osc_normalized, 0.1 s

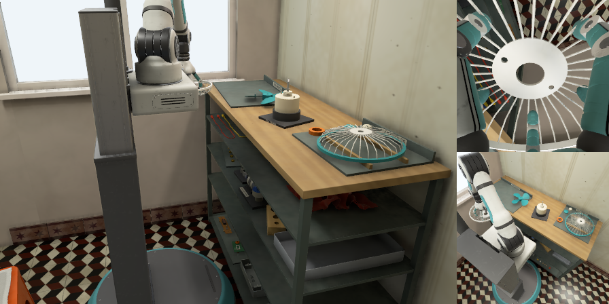R 216 487 938, 0 1 -100, -34 94 1, 137, tips 0 -80 146, 72 -20 147, 43 59 147, -45 61 146, -72 -20 148. Base. Camera -49 -1188 1359, 25 88 -40, 96 -27 0

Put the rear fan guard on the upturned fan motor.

[0.043, -0.055, 0.123, 0.004, -0.001, -0.027, -0.71, 0.000, 0.000, 0.000, 0.000, 0.000, 0.000, 0.000, 0.000, 0.000, 0.000, 0.000, 0.000, 0.000, 0.000, 0.000, 0.000, 0.000, 0.000]
